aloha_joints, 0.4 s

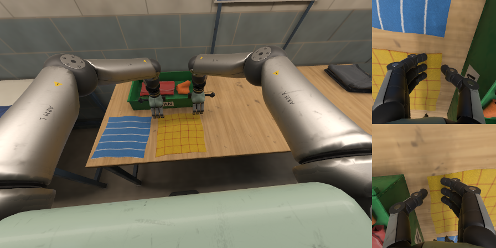R joints 96 5 -128 54 -63 28 -37, 649 -122 50, -6 0 -100, -100 0 6, 27, tips 0 -23 144, 23 22 146, 0 22 146, -23 22 146. L joints 96 6 -127 57 -64 26 -36, 640 117 49, -6 1 -100, 100 -1 -6, 27, tips 0 23 145, 23 -22 146, 0 -22 146, -23 -22 146. Torso joints 737. Base. Head -5 55. Camera 129 -7 652, 57 -5 -82, -9 -100 0
[1.669, 0.110, -2.209, 1.001, -1.118, 0.448, -0.634, 0.22, 0.000, 0.023, 0.145, 0.023, -0.022, 0.146, 0.000, -0.022, 0.146, -0.023, -0.022, 0.146, 1.668, 0.095, -2.238, 0.950, -1.104, 0.494, -0.648, 0.21, 0.000, -0.023, 0.144, 0.023, 0.022, 0.146, 0.000, 0.022, 0.146, -0.023, 0.022, 0.146, 0.737, 0.000, 0.000, 0.000, -0.088, 0.961]

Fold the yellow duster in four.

[1.610, 0.079, -2.236, 0.925, -1.084, 0.452, -0.652, 0.23, 0.000, 0.024, 0.144, 0.023, -0.022, 0.146, 0.000, -0.023, 0.146, -0.023, -0.022, 0.146, 1.583, 0.062, -2.207, 0.830, -1.125, 0.465, -0.714, 0.22, 0.000, -0.023, 0.145, 0.023, 0.022, 0.146, 0.000, 0.023, 0.146, -0.023, 0.022, 0.146, 0.737, 0.000, 0.000, 0.000, -0.088, 0.961]
